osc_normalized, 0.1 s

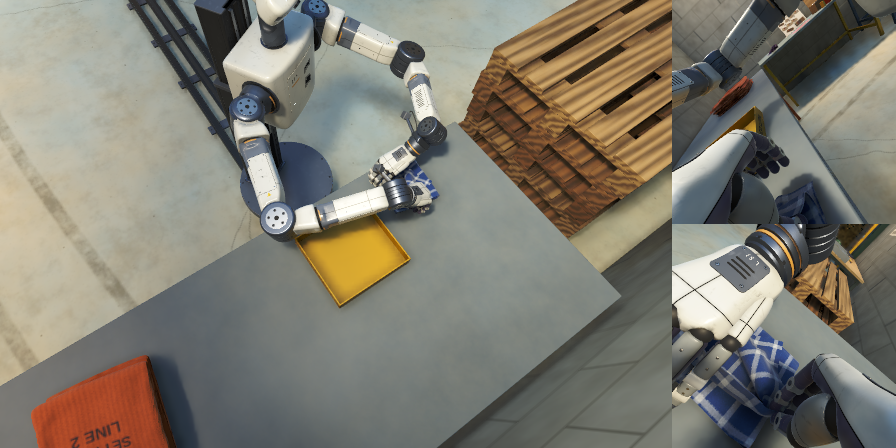R 601 -187 849, 0 -1 -100, 51 86 -1, 0, tips 15 40 124, 23 51 126, 4 44 124, -12 47 122, -28 49 109. L 478 -121 831, -15 -21 -97, 56 78 -26, 57, tips 15 -11 124, 21 -83 126, 4 -82 125, -13 -83 121, -28 -85 109. Base. Camera 613 -823 2006, -15 37 -91, 91 42 2

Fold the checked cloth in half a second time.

[0.000, 0.000, 0.000, 0.000, 0.000, 0.000, 1.00, 0.000, 0.000, 0.000, 0.000, 0.000, 0.000, 0.000, 0.000, 0.000, 0.000, 0.000, 0.000, 0.000, 0.000, 0.000, 0.000, 0.000, 0.000, 0.000, 0.000, 0.000, -0.18, 0.000, 0.000, 0.000, 0.000, 0.000, 0.000, 0.000, 0.000, 0.000, 0.000, 0.000, 0.000, 0.000, 0.000, 0.000, 0.000, 0.000, 0.000]
